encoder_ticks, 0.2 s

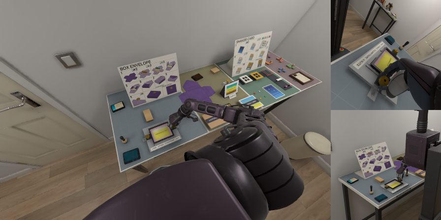R joints 14 56 -44 90 93 -54 -80, 353 -234 38, 0 -1 -100, 10 100 -1, 23, tips 13 23 104, 20 59 106, 6 59 106, -8 34 55, -18 33 50. Torso joints 864. Base. Head -29 57. Camera 112 -36 712, 47 -26 -84, -48 -88 0
2203,2684,1547,3071,3107,1437,1141,23,13,23,104,20,59,106,6,59,106,-8,34,55,-18,33,50,864,0,0,2048,1724,2700

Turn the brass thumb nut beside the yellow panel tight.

2135,2714,1568,3137,3032,1580,1358,18,13,27,103,19,55,105,6,54,105,-8,34,55,-18,33,51,864,0,0,2048,1724,2700
